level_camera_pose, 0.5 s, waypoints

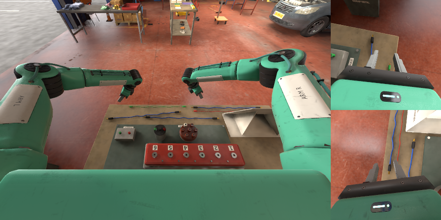R 247 566 568, 53 84 12, 27 -3 -96, 44. L -311 558 530, -64 77 -4, -2 3 100, 44. Base. Head 0 53. Camera 710, 0 80 60, 100 0 0
R562642392553584512527497404044 L422639382436577496498503600044 B500500500 E500500

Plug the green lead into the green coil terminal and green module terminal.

R537662391577563511500517402044 L433663391423564500500500600044
